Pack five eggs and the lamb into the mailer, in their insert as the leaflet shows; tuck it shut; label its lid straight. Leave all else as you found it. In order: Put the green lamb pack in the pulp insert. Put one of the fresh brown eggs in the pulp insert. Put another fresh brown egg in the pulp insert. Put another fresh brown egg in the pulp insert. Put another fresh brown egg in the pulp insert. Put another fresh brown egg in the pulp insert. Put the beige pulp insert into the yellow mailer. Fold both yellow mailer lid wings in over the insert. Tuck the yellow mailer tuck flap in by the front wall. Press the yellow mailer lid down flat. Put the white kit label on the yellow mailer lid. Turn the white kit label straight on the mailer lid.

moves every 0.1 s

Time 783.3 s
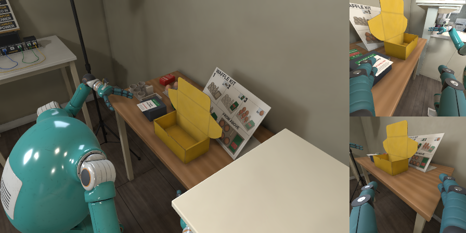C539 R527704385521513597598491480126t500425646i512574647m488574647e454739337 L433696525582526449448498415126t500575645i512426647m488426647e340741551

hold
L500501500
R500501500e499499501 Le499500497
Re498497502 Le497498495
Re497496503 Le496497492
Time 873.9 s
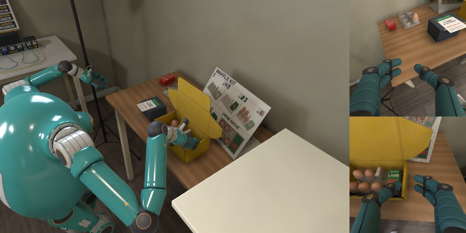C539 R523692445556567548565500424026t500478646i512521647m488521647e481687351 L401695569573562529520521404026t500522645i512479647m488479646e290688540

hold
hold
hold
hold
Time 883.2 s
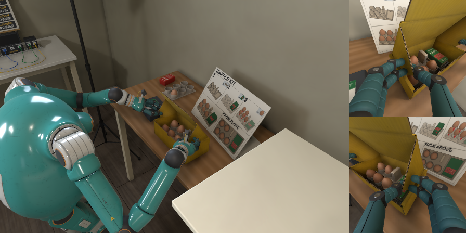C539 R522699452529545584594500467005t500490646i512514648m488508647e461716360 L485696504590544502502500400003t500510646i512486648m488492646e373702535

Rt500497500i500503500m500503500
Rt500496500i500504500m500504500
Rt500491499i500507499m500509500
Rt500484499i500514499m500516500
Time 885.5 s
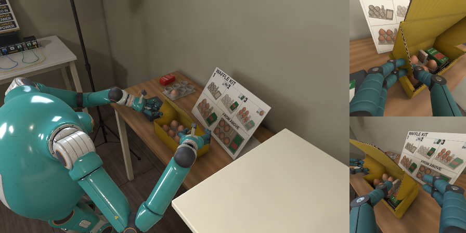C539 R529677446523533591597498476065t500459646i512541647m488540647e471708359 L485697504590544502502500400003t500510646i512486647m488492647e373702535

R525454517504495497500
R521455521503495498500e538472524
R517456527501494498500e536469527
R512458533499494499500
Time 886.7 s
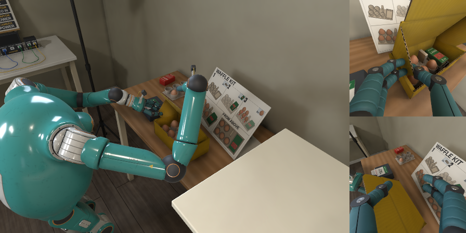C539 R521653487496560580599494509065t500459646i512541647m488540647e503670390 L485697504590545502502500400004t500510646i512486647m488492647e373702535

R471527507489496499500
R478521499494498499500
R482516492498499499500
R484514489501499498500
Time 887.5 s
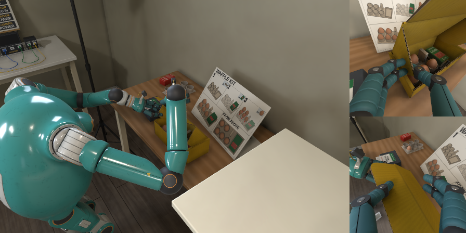C539 R504668483499566575599488512063t500461645i512541647m488540647e500677381 L485698503589545501502500400004t500511646i512488647m488493647e373702535

R490522492505499493500 Lt500490495m500507496
R493522494506500491500t500496500
R496521496507500489500t500495501e483527484
R498520498508499488500t500494501 Li500521490
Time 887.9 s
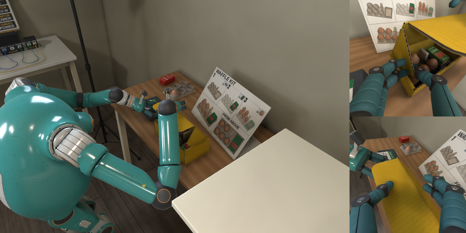C539 R501676480507558581596475510062t500461645i512541647m488540647e494687373 L486698504589545501501500400003t500512646i512489647m488496644e373702535

R501518500508499488500
R504517502506500491500t500494500
R504513503504500494500
hold
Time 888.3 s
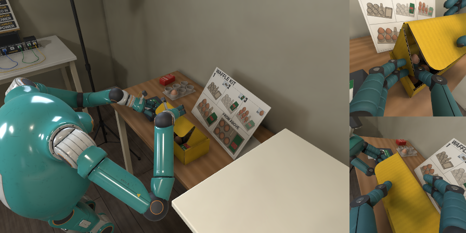C539 R502682481513549586592462508067t500457645i512541647m488540647e487696369 L486698504589546501501500400002t500512646i512489647m488496644e373702535

Lt500488495i500520491m500503499
Rt500499500
hold
Rt500500501 Lt500494498i500511496m500501500
Lt500501500i500500499m500500499
Rt500501500 Lt500502500i500498500m500498500
Ri500499500m500499500 Lt500503500i500497500m500497500
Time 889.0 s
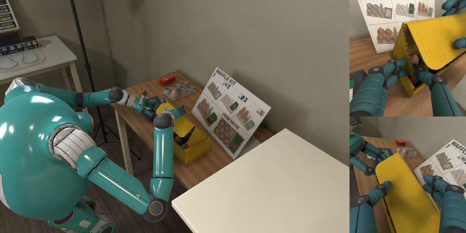C539 R502682481513548587592462508067t500457646i512541647m488540647e487696369 L486697503589545501501500400005t500513646i512487647m488494645e373702535

Rt500505499i500496499m500496499 Lt500504500i500497500m500496500
Rt500509499i500493499m500493499 Lt500507500i500494500m500492501
Rt500509499i500493499m500492499 Lt500505499i500495499m500491501
Rm500493500 Lt500503499i500497499m500492501
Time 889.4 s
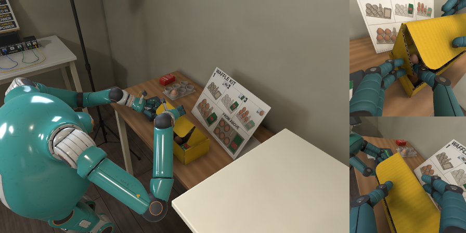C539 R502682481513548587592462508060t500461645i512535646m488539646e487696369 L486697503589545500500500400017t500519646i512482647m488488645e373702536

Rt500505500 Lm500495501
Rt500503500 Lm500497501
Rt500502501i500501501m500495500
Rt500501500 L500500500
Rm500496500 L497499498
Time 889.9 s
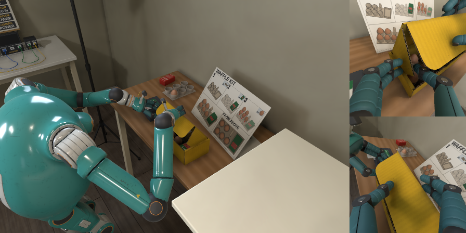C539 R502682481513548587592461508057t500462645i512534647m488538647e487696369 L486697503589546500500500400020t500520645i512481646m488483646e373702536

Rt500501500i500501500 L493497494
Rt500501500m500497500 L487497491
Rt500500501 L480497488
R504504502499502501500 L475495491
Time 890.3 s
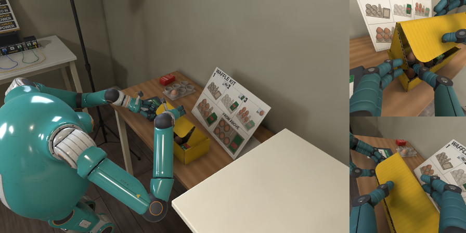C539 R502682481513548587592461508058t500462645i512535647m488538647e487696369 L480696500589546501500500400020t500520645i512481646m488483646e371703536

R508509504497503503500 L473493498
R510513505496503505500 L472492505
R509515505495502506500t500501500i500501500 L473491510e479501510
R507516504496502506500 L476492511
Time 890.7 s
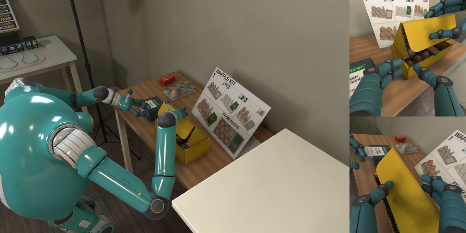C539 R505686482512553584594468507059t500460646i512535647m488537647e488695371 L468693501589545501500500400020t500520645i512481646m488483646e363704539

R505518502497501504500 L481493509
R502519500 L488496505
R499519498 L495498502
R497519498501501498500
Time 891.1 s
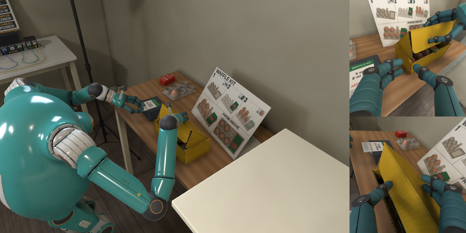C539 R505692482510556582595471507061t500459646i512536647m488538647e487698371 L462691503589545500500500400020t500520645i512481646m488483646e359703541

R497518498502501496500
R498514498502501497500
hold
R502506501
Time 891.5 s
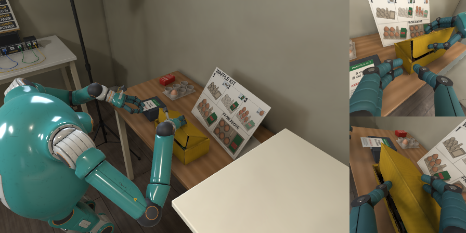C539 R503696481514553584594466506063t500458646i512536647m488540647e483701367 L462691503589545501500500400020t500520645i512481646m488483646e359703541

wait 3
L501500501
hold
L501500502
hold
hold
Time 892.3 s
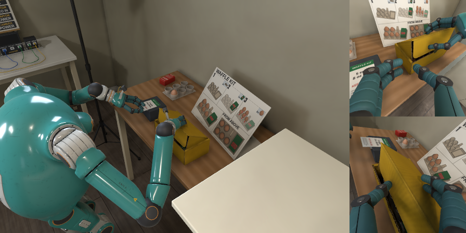C539 R503696481514553584594466506063t500458646i512536647m488540647e483701367 L462691504589545501500500400020t500520645i512481646m488483646e358703542

L501500500
R502505501t500502500m500496500
R501508500502501498500t500501500m500499500
R499511498504501496500t500499500i500501500m500501500
R496511496502501498500t500498500i500503500m500502500
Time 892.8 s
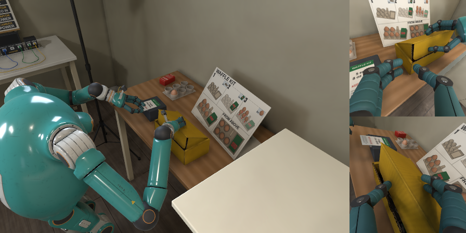C539 R502698480516549586592461505066t500456646i512536647m488542647e480703366 L462691504589546500500500400020t500520645i512481646m488483646e359703542

R495508496498501503500t500498500
R497505497494501509500m500499500
R499503499492501514500
R500503499490500516500t500501500i500498500m500499500
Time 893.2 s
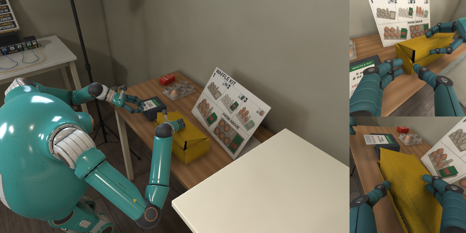C539 R501700479509558581596474507071t500455646i512538647m488546647e482702366 L462690504589545501500500400020t500520645i512481646m488483646e359703542

R500502499489500516500t500505500i500495500m500496500
R500503499489500516500t500509499i500497500m500493500
R500505499490500515500t500501500i500505500m500495500
R499509498492500512500i500507500m500494500
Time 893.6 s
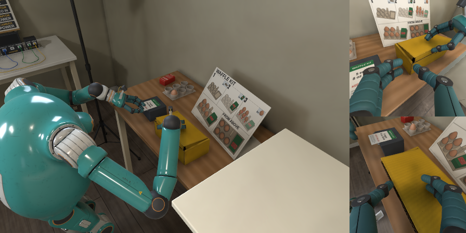C539 R500701479496569572599495510065t500460646i512538647m488547647e488696372 L462691504589546501500500400020t500520645i512481646m488483646e359703542

R499510498494501508500t500496500m500493500
R499512499m500492500
R498514499
R498513499m500492500
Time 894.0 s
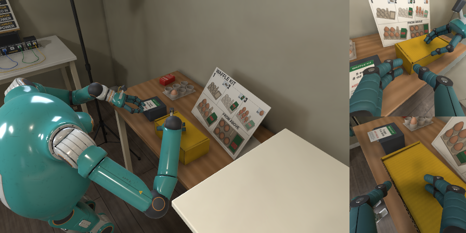C539 R500704478495571571600498509070t500457646i512542647m488545646e488696372 L462690504589545500500500400020t500520645i512481646m488483646e359703542

hold
Rm500491500
hold
R499507499498500504500t500504500i500496500m500492500 L500500502t500496500i500503500m500504500
R499497499t500512500i500488500m500486501 L498500514500498500500t500495500i500504500m500505500
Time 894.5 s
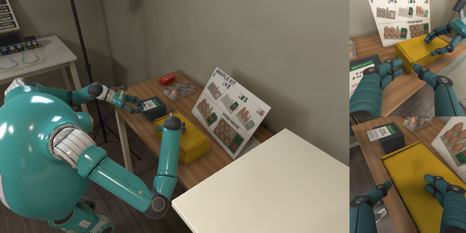C539 R500704478495571571600498509069t500457646i512542647m488545646e488696372 L462691504589546501500500400020t500519645i512482646m488483647e358703542

R499485499t500512500m500487501 L495500528500495500500t500495500
R500470501t500512500i500488500m500488500 L491499541500492500500t500495500i500504500m500505500
R500463501t500512500i500488500m500488500 L486500548500491500500t500495500i500504500m500505500
R500467500t500512500i500488500m500488500 L483501552500490500500t500495500i500504500m500505500
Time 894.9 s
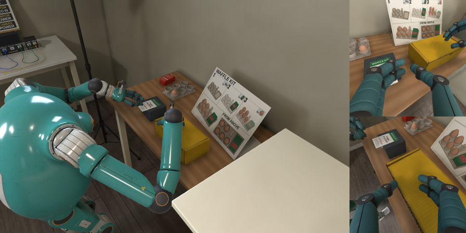C539 R500693478493572570600501509041t500472646i512528647m488530647e493690375 L458691520588546509510500401008t500513646i512486646m488489647e349701546

R500474500t500505500i500495500m500488500 L480501552500489500500t500495500i500504500m500505500
R500485500t500505500i500494500m500495500 L477502550500488500500t500495500i500504500m500505500
Rt500501500i500499500m500499500 L473502548500488500500t500495500i500504500m500504500
R500500500t500505499i500496499m500498499 L470501546500488501500i500504500m500503500e466497501
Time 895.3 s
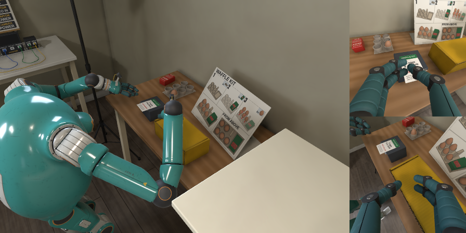C539 R500686478493572569600501509024t500479646i512520647m488521647e495686376 L448691542586546524527500404000t500507646i512491646m488494647e334699549

Rt500502500i500498500m500497500 L466501543500488501500i500504500
Rt500505499i500496499m500496499 L463502539500488500500i500500501
Rt500508497i500493498m500493498 L459502537500488500500t500495498i500502499m500505498
Rt500499500i500500501m500499500 L456501533500488501500t500492496i500504498m500507497
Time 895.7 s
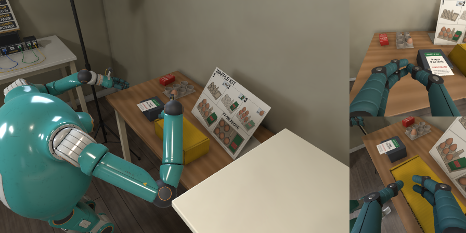C539 R500686478493571570600501509016t500484645i512516646m488517646e495686376 L432691560580546538543500410000t500505646i512493647m488495647e318696548

Ri500502501m500501501 L454501529500488501500t500490495i500507497m500509496
L453501525500488500500t500495498i500503499m500505498
L453501521500489500500t500499499i500500499m500502499
L460501515500491500500t500499500i500499500
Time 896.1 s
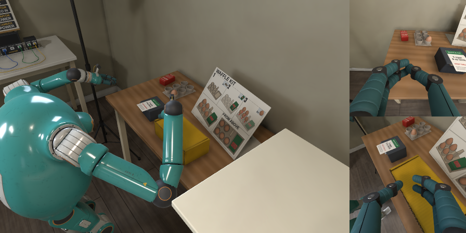C539 R500686478493571570600501509019t500481645i512518647m488517647e495686376 L412692572572547551558500419000t500504645i512495646m488496646e299692543

L470501510500494500500
L484501505500497501500t500498499i500501500
L495500502
L500500501500499500500i500501500
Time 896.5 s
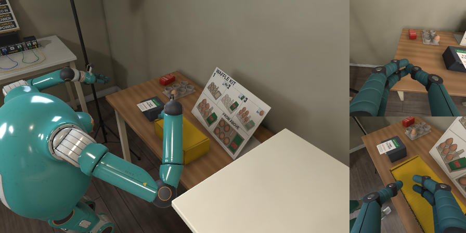C539 R500686478493571570600501509020t500481645i512518647m488517647e495686376 L403692574569547555562500422000t500504645i512494646m488496647e292689539

hold
hold
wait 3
L500501499
hold
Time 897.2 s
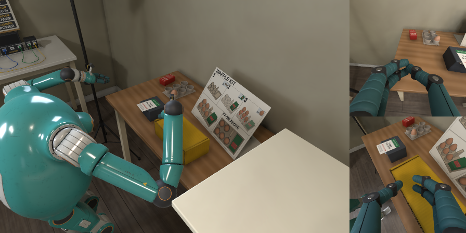C539 R500686478493572569600501509020t500481645i512518647m488518647e495686376 L403692575569547556563500422000t500504645i512494646m488496647e293690539

hold
hold
B498502498
B493508493
B487515487
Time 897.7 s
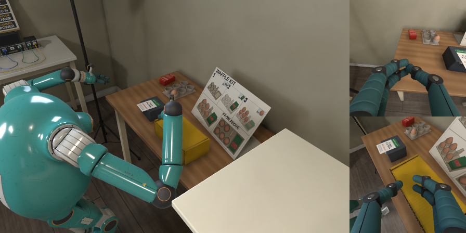C539 R499686477493572570600502508020t500481645i512518647m488518647e493686375 L404692574569547555562500422000t500504645i512494646m488496647e292690540

B480523480
B475528475
B471532471
L499500500 B470533470
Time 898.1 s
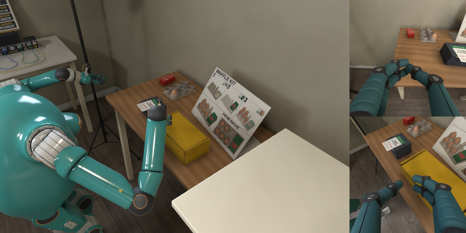C539 R486686469498571570600501501020t500481645i512518647m488518647e473686368 L398692573573547550557500418000t500504645i512494646m488496647e284690546

B472532471
B475528475
B480523479
B486516485
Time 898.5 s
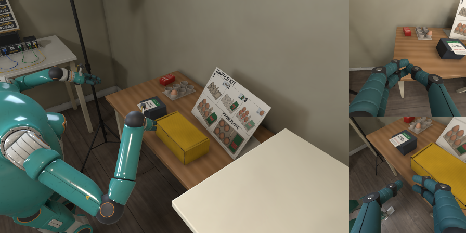C539 R471686461504571570600501493020t500481645i512518647m488518647e451686361 L391692571577547544550500413000t500504645i512494646m488496647e276690554

B492508492
hold
hold
hold
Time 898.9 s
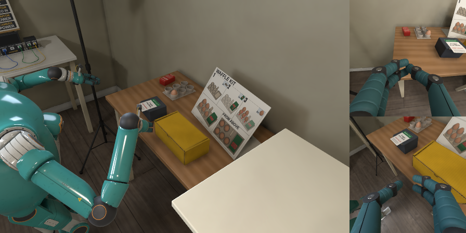C539 R469686459505571570600501492020t500481645i512518647m488518647e447686360 L391692571577547543549500413000t500504645i512494646m488496647e275690555

hold
hold
hold
hold
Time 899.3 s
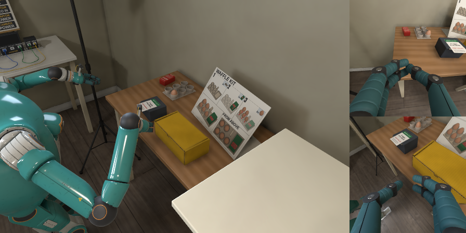C539 R469686459505572570600501492020t500481645i512518647m488518647e447686360 L390692571577547543549500413000t500504645i512494646m488496647e275690555

R500501502500500499500
R496502510499499495500
R493505520498498491500
R492508530496497487500
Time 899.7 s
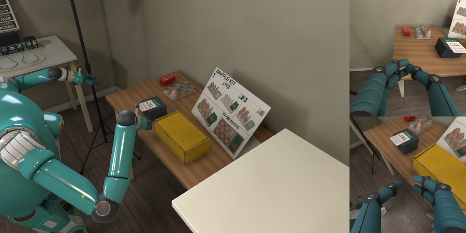C539 R467688465510572568599492494020t500481645i512518647m488518647e449686363 L390692571577547543549500413000t500504645i512494646m488496647e275690555

R492511537495496483500
R493511540495496481500
R494512541496496481500
R495512542496496482500
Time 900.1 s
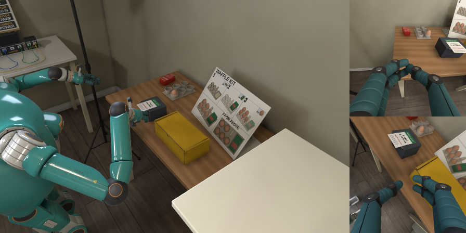C539 R465693483526572564594465502020t500481645i512518647m488518647e454686378 L390692571577547543549500413000t500504645i512494646m488496647e275690555

R496512542496496482500
R495512542496496481500
R493512540495497481500
R489511539495497482500
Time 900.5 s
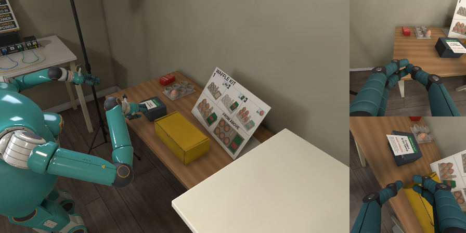C539 R463698500542568560580441510020t500481645i512518647m488518647e455687396 L390692571577547543549500413000t500504645i512494646m488496647e275690555

R485511538496496482500
R481510536496496481500
R475508533496496481500
R468506530495496482500e489499541
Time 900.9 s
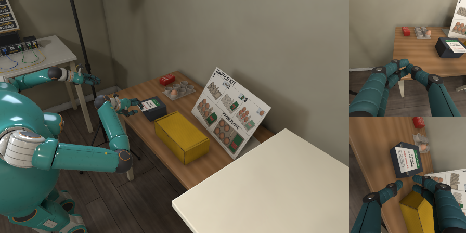C539 R454701516556558559560423519020t500481645i512518647m488518647e452689414 L391692571577547543549500413000t500504645i512494646m488496647e275690555

R464505527496496483500e487498540
R466503521497497485500e486499534
R472503514497498489500e488500526
R484501507
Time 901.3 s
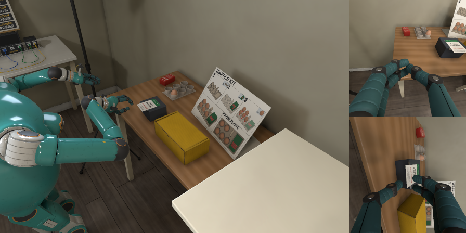C539 R441702524564549559543413526020t500481645i512518647m488518647e447688429 L390692571577547543549500413000t500504645i512494646m488496647e275690555

R495501502
R500500500500500500500
hold
R501501500
R508508503
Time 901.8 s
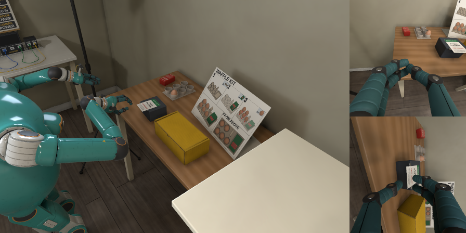C539 R441703524564549559543413526020t500481645i512518647m488518647e446688430 L390692571577547543549500413000t500504645i512494646m488496647e275690555

R517517507
R521521509
R521519510
R519513510
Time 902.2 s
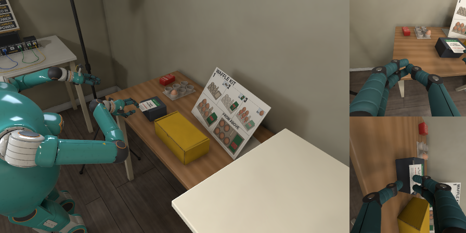C539 R450711528564549559543413526020t500481645i512518647m488518647e446690428 L390692571577547543549500413000t500504645i512494646m488496647e275690555

R516507509e502497500
R514502508e503495502
R513500507e502495502
R508500505
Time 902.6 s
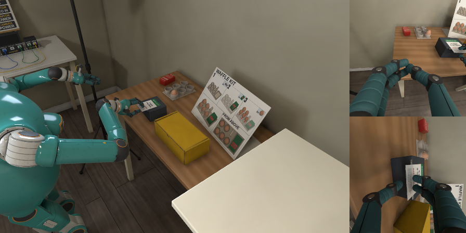C539 R456712531564549559543413526020t500481645i512518647m488518647e447689428 L390692571577547543549500413000t500504645i512494646m488496647e275690555

hold
hold
hold
Rt500503500i500495500m500495500
Rt500504500i500494500
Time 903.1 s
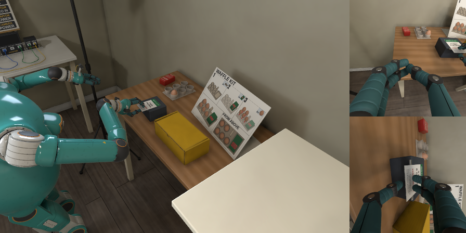C539 R456712532564549559543413526017t500482645i512516647m488516647e447689428 L390692571577547543549500413000t500504645i512494646m488496647e275690555

Rm500495500
Rt500504501i500494500m500494500
Rt500504501i500494500m500494500
Rt500505500i500494500m500494500
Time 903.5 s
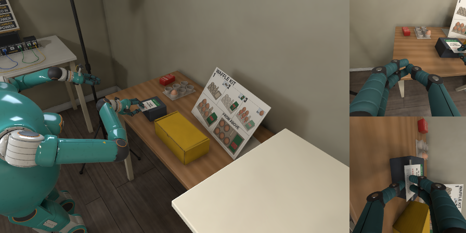C539 R456712531564549559543413526006t500487646i512510647m488510647e447689428 L390692571577547543549500413000t500504645i512494646m488496647e275690555

Rt500506500i500494500m500499500
Rt500506499m500500499
Rt500501499i500498499m500497499
Rt500504498i500495498m500493498
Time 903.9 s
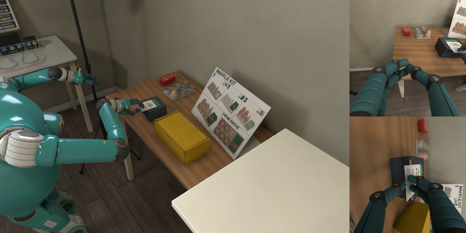C539 R456712531564549559543413526002t500490646i512507648m488510647e447689428 L390692571577547543549500413000t500504645i512494646m488496647e275690555

Rt500506497i500493496m500490497
Rt500509496i500492496
hold
R500499500
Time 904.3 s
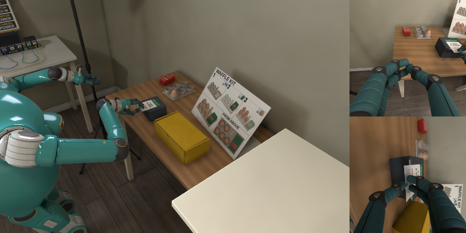C539 R456712532564549559543413526000t500491645i512506647m488509647e447689428 L390692571577547543549500413000t500504645i512494646m488496647e275690555

R499493499
R498485498
R496480497
R493476496
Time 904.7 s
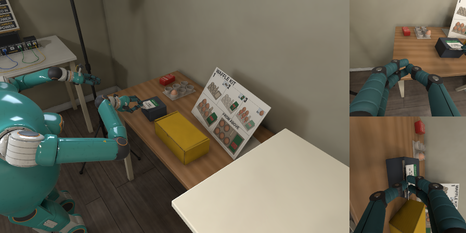C539 R455705531564549559543413526000t500493645i512505646m488506647e447687429 L390692571577547543549500413000t500504645i512494646m488496647e275690555

R491472495
R489468494e505485505
R486467497501498499500e505483506
R485468502502495498500
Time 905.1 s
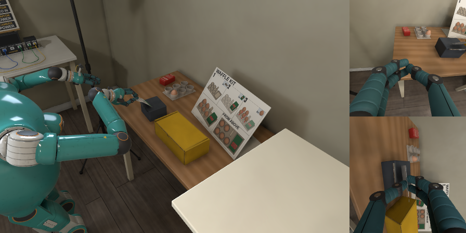C539 R449692529563548561541413526000t500493645i512505646m488506647e449681430 L390692571577547543549500413000t500504645i512494646m488496647e275690555

R485474511502490498500
R486480519503485497500
R486486522505484496500
R486490522505484496500
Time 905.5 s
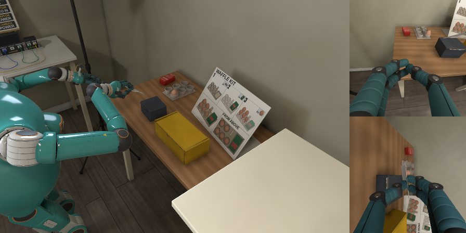C539 R443684537551542575532410529000t500492645i512505646m488506647e450677431 L390692571577547543549500413000t500504645i512494646m488496647e275690555

R485495522504483496500e502497497
R485498522505483496500e502497497
R486504522505484496500
R487508521504485496500
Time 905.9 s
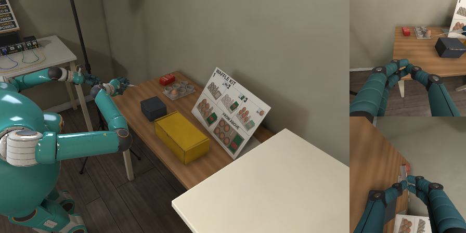C539 R436684547534534588519406529000t500493645i512505646m488506647e450677431 L390692571577547543549500413000t500504645i512494646m488496647e275690555

R490507517503487497500
R492506512503490498500
R496504506
hold
